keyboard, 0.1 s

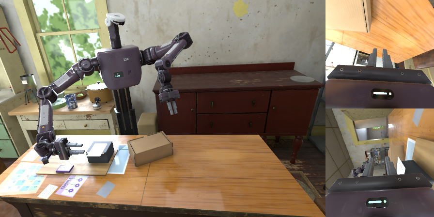R -461 592 838, 100 0 -9, 0 100 0, 30. L 29 508 1027, 21 85 -48, 92 0 39, 14. Base. Camera 743, -3 42 91, 100 7 0

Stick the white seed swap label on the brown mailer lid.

R> d3 f15
